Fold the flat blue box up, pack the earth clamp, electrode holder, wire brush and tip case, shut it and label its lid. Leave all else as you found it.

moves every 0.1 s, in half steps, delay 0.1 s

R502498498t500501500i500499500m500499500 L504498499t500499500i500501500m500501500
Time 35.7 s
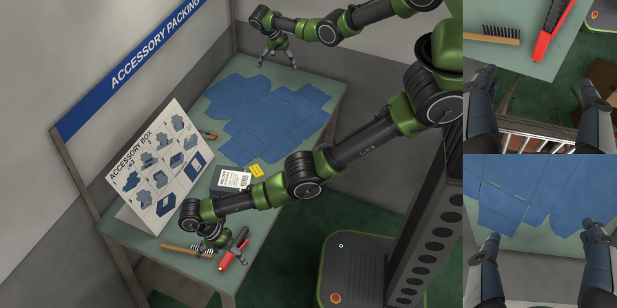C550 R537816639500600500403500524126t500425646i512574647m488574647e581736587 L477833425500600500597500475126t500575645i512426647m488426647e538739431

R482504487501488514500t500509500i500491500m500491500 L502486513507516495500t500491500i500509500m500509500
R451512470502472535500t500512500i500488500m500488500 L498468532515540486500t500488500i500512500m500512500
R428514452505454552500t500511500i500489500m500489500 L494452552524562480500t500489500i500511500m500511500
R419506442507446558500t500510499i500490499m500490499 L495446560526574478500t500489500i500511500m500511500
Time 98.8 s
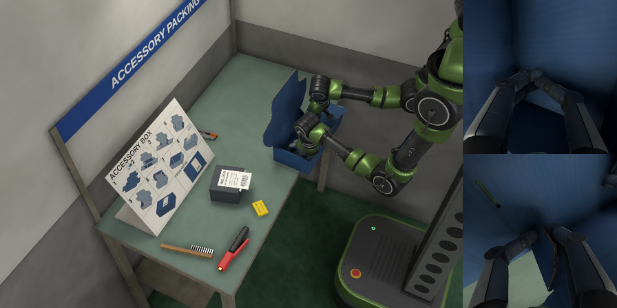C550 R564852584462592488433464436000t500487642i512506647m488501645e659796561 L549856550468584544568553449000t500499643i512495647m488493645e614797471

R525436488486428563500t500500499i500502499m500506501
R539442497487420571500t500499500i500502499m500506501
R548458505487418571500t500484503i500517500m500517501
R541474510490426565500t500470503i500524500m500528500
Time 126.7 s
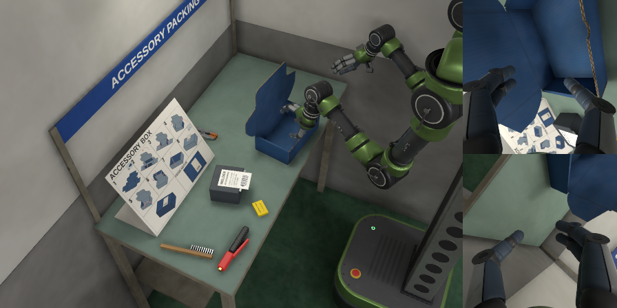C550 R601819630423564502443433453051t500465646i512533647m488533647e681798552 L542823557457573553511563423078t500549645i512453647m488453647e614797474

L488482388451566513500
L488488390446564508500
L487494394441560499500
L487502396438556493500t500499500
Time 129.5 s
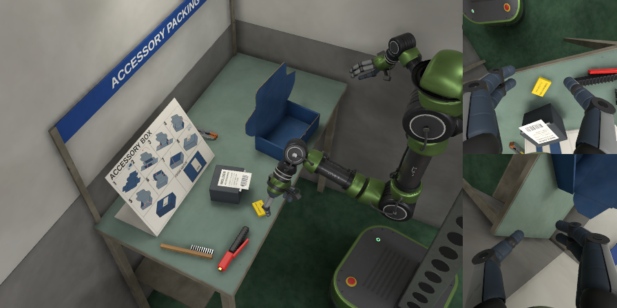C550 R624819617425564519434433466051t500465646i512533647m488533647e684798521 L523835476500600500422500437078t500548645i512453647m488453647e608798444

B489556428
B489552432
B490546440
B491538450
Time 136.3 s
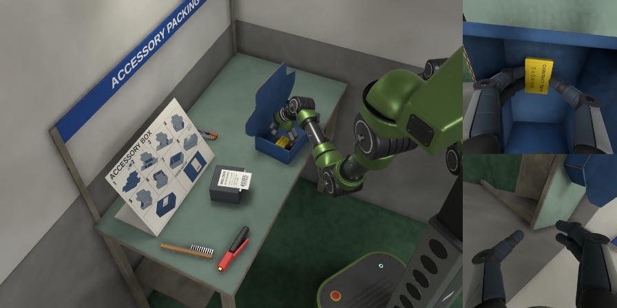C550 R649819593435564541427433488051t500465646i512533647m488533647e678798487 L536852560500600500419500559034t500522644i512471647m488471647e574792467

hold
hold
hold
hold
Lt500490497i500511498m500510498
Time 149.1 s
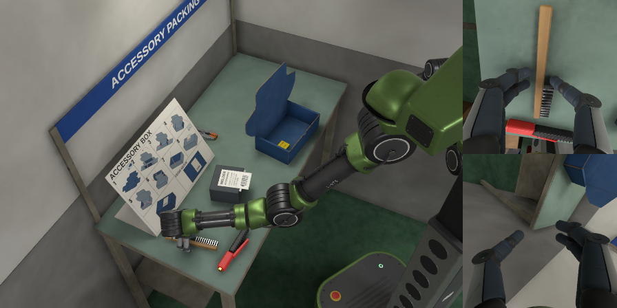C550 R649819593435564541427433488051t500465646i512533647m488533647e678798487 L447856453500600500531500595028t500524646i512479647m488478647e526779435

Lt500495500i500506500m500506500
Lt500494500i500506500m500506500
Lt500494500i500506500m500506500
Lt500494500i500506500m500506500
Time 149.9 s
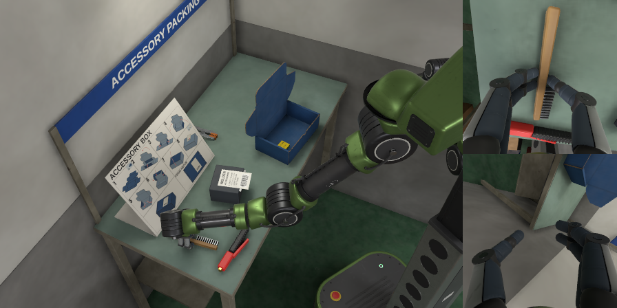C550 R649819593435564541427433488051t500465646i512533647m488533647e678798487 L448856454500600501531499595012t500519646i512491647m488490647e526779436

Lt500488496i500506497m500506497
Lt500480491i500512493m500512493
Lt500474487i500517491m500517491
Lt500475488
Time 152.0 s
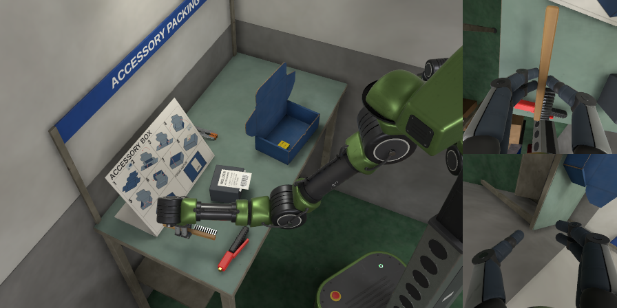C550 R648819593435564541427433488051t500465646i512533647m488533647e678798487 L448837454492600500534503594008t500517645i512492646m488491646e535785436

L541476530495548570500t500478490i500518491m500517491
L543474532491552568500
L542476536488556565500
L542478536484558562500
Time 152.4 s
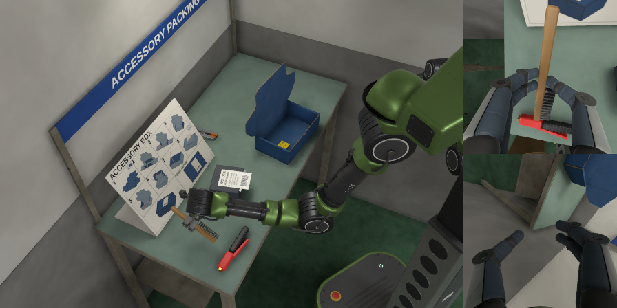C550 R649819593435564541427433488051t500465646i512533647m488533647e678798487 L454834460453588504554525580008t500517645i512492646m488491646e557795437

L542478538481562559500
L542476536479562557500
L542474538478564555500
L542474536476564552500
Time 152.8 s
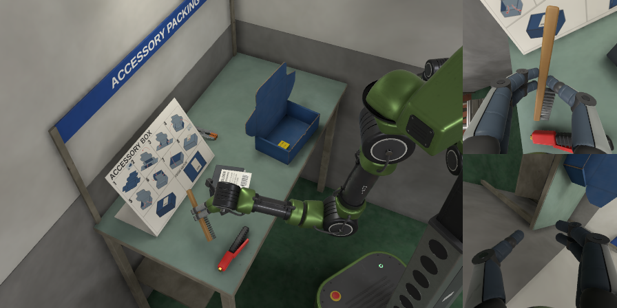C550 R649819593435564541427433488051t500465646i512533647m488533647e678798487 L460829467429568517565555553008t500517645i512492646m488491646e574798436

L540474538472566552500
L540476536470566549500
L538476538468566549500
L538474538467566547500
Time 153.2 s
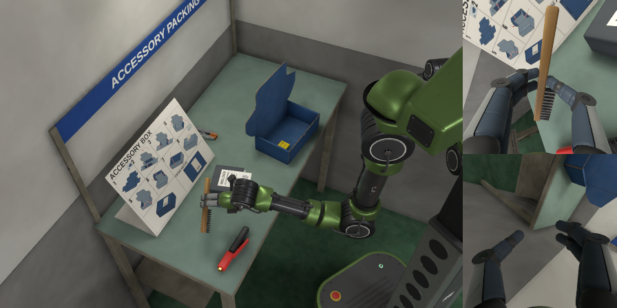C550 R649819593435564541427433488051t500465646i512533647m488533647e678798487 L466825474421550537558580517008t500517645i512492646m488492646e584798435

L536474535467564547500
L536474535465564546500
L536474535463564546500
L536474535461564546500
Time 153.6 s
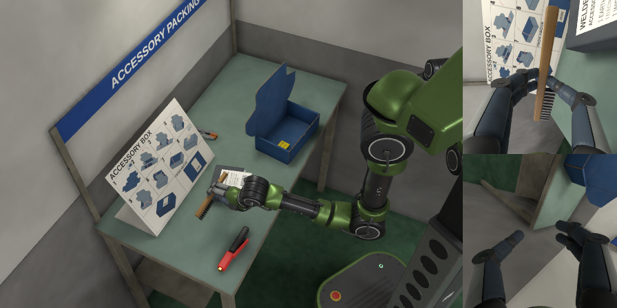C550 R649819593435564541427433488051t500465646i512533647m488533647e678798487 L472820481428538557533592480008t500517645i512492646m488492646e590798433

L534476535461564546500
L534478537459564545500
L534480537459562545500
L534482537457562545500
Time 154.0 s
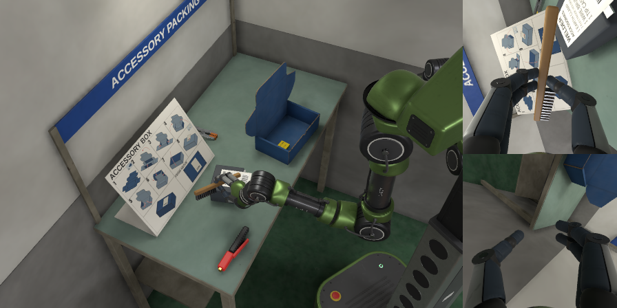C550 R649819593435564541427433488051t500465646i512533647m488533647e678798487 L478816488443537573495588452008t500517645i512492646m488492646e592798432

L534486535455562543500t500479491m500518491
L534488537455562543500
L532488536455560543500
L532492536455560543500
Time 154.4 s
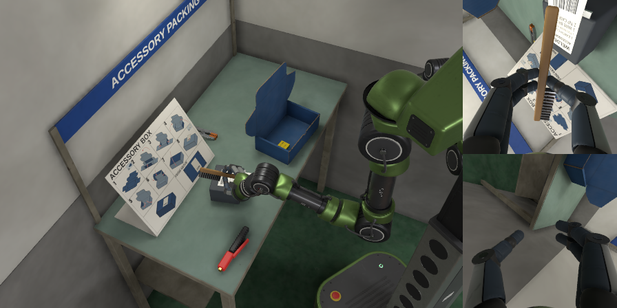C550 R649819593435564541427433488051t500465646i512533647m488533647e678798487 L484814495462546580455566441008t500517645i512492646m488492646e592798431

L532494536453560542500
L534496537453560542500
L534498537452560542500
L534500537452560542500
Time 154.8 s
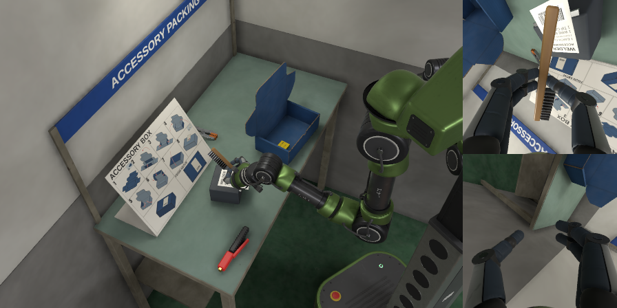C550 R649819593435564541427433488051t500465646i512533647m488533647e678798487 L490814502477561576421535449008t500517645i512492646m488492646e590798431

L534502537452560542500
L533502539453558542500
L533504539453558542500
L532504538453558544500
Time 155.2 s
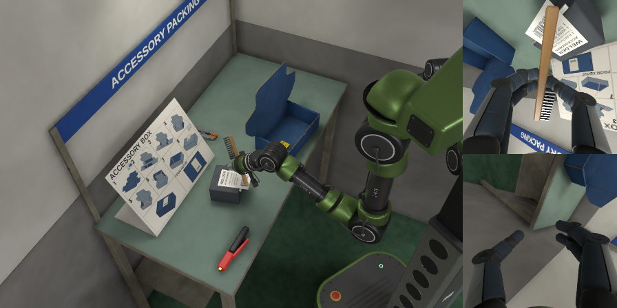C550 R649819593435564541427433488051t500465646i512533647m488533647e678798487 L496815509485577562403501476008t500517645i512492646m488492646e588798431

L534504537453558544500
L534504537453556544500
L534504537453556546500
L534504537453556546500
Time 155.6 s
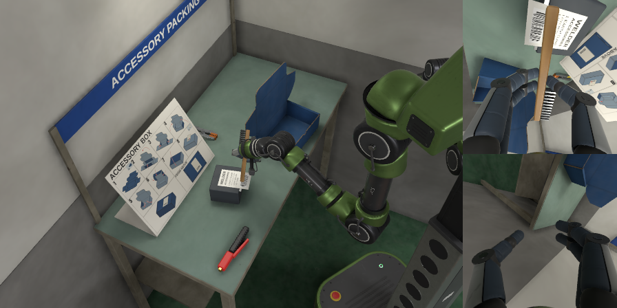C550 R649819593435564541427433488051t500465646i512533647m488533647e678798487 L501816515481588543405473513008t500517645i512492646m488492646e587798431

L537506540453554544500
L553510555463542536500
L570514574475530526500i500519490
L588520596487516514500
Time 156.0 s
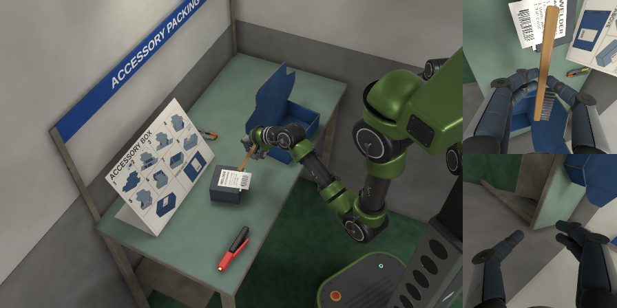C550 R649819593435564541427433488051t500465646i512533647m488533647e678798487 L508818523469592526422460548008t500517645i512492646m488492646e585798432

L600522608
L607522615
L608522618
L608522618
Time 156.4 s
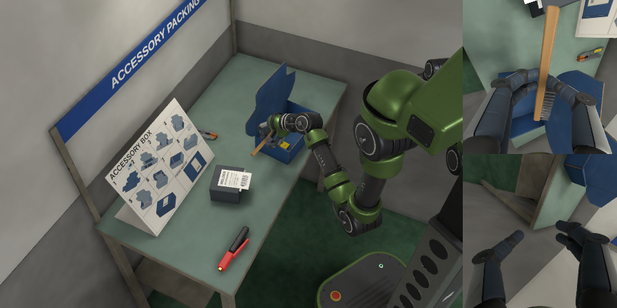C550 R649819593435564541427433488051t500465646i512533647m488533647e678798487 L525822542466591524426459554008t500517645i512492646m488492646e582798441

L606524617
L598530618
L582540617
L535558598
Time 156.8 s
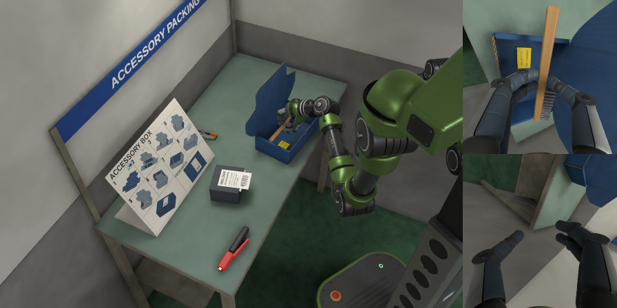C550 R649819593435564541427433488051t500465646i512533647m488533647e678798487 L542827563466591524426459554008t500517645i512492646m488492646e582796458

L486578573
L455598546
L448608529
L461598515
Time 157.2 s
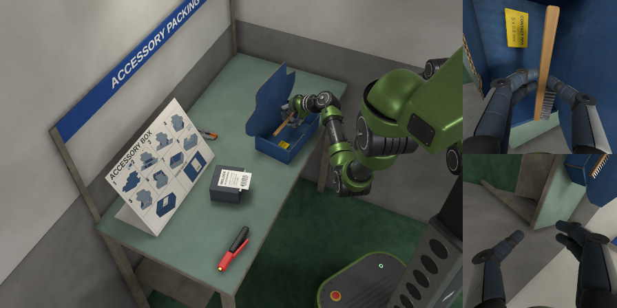C550 R649819594435564541427433488051t500465646i512533647m488533647e678798487 L541841576467591524426459554008t500517645i512492646m488492646e580792468

L477580504
L490548500
hold
hold
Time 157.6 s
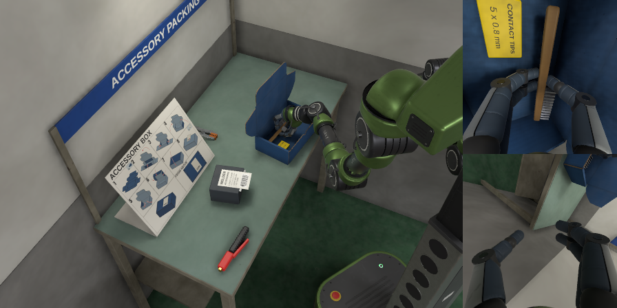C550 R649819593435564541427433488051t500465646i512533647m488533647e678798487 L537854578467591524426459554008t500517645i512492646m488492646e579791471

hold
hold
Lt500480492
hold
L499498496
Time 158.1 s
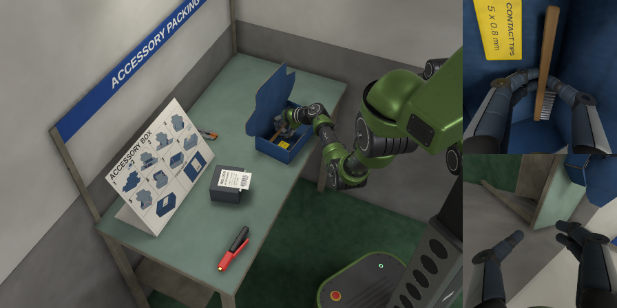C550 R649819593435564541427433488051t500465646i512533647m488533647e678798487 L537854578467591524426459554008t500517645i512492646m488492646e579791471

L497498495
hold
L498498498
hold
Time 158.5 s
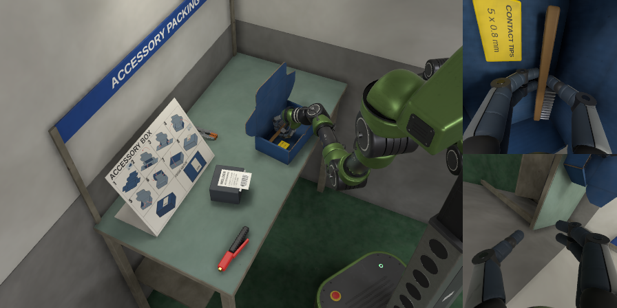C550 R649819593435564541427433488051t500465646i512533647m488533647e678798487 L536854578467591524426459554008t500517645i512492646m488492646e579791471

hold
R496480491506484481500t500492500i500508500m500508500 Lt500489497i500510496m500510496
R491460484510470459500t500488500i500513500m500513500 L500492498t500501500i500501500m500501500
R486444477513458443500 L505460495t500501500i500498500m500498500
R482440474511456439500m500507499 L514426490t500502500i500497500m500497500
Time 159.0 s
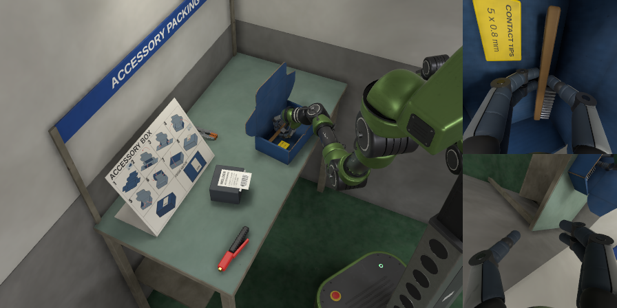C550 R648814592442574535418448474071t500456646i512543647m488543647e678798489 L537852578467591524426459554012t500519646i512491647m488490647e579791471

R481438472510456437500 L532396480503500496500t500503499i500496499m500496499
R481434472506458436500 L549386466510498492500t500506500i500489500m500490500
R481430470504462434500 L552396459523490476500t500505500i500489500
R479432470502466437500 L541412453534484460500t500501500
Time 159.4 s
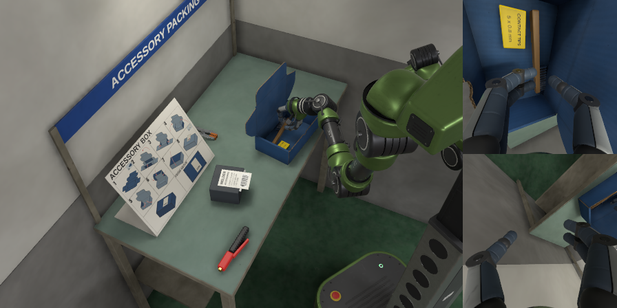C550 R646804587466590527415483451075t500454646i512545647m488546646e676798496 L544834574471591529423460550025t500524645i512482646m488482646e581794462

R484452477500476455500 L513418441544476447500t500498500i500496500
R490474486 L485412426547470444500
L463406416549466444500m500499500
L452402410547462446500
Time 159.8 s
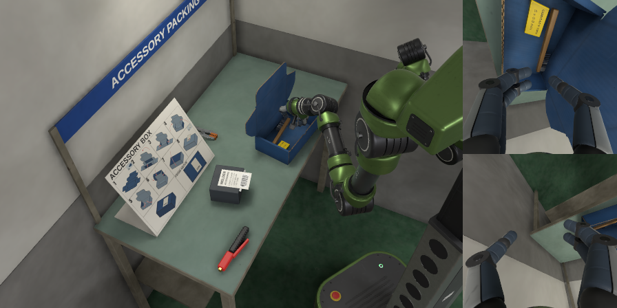C550 R644798584482595525419500442075t500454646i512546647m488546646e673798500 L544819563493586551407477527026t500522645i512479646m488479647e581797448

R502498498 L446400409547462446500
L442400406546460448500
L440400405546460448500
L443404410544464451500
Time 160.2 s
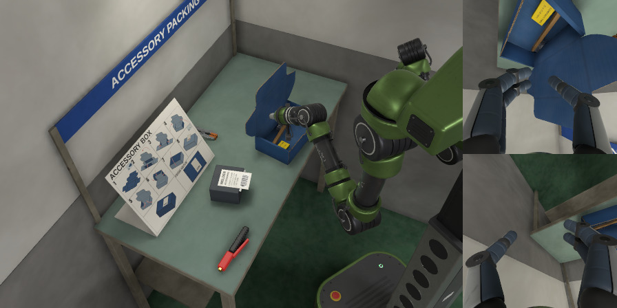C550 R644798584482595525418500442075t500454646i512546647m488546646e673798501 L534802547503568573400504501026t500522645i512479646m488479647e583798435

L461432436531474467500
L482464466
L496488489505496495500
hold
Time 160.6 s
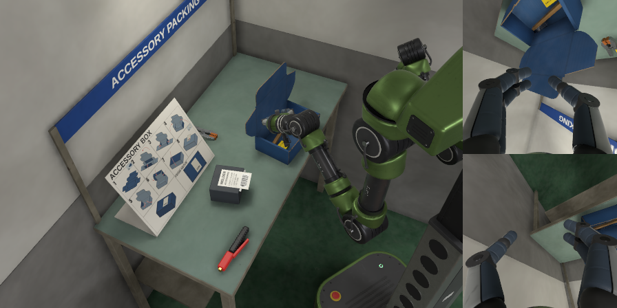C550 R644798584482595525418500442075t500454646i512546647m488546646e673798501 L530793539504557582402519491026t500522645i512479646m488479647e586798431

hold
hold
B501502502
B502509507
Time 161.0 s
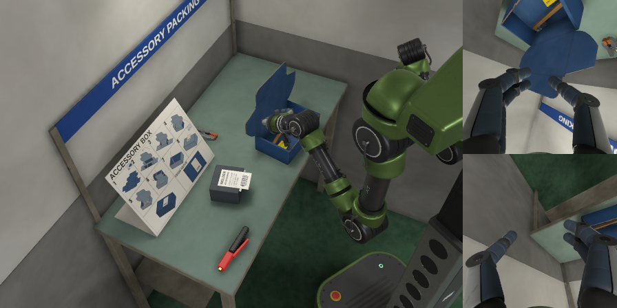C550 R644798584482595525419500442075t500454646i512546647m488546646e673798501 L529793539504557582402520491026t500522645i512479646m488479647e585798431

B505519515
B508529523
B510538531
B512547537
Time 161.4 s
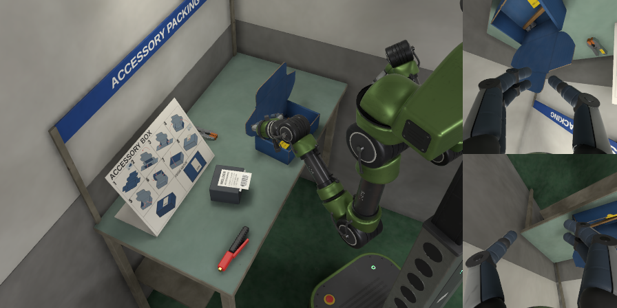C550 R624798581480595523423499437075t500454646i512546647m488546646e658798499 L513793529498557582403519485026t500522645i512479646m488479647e575798424

B513554542
B514559547
L503498496 B515562551
B516565552
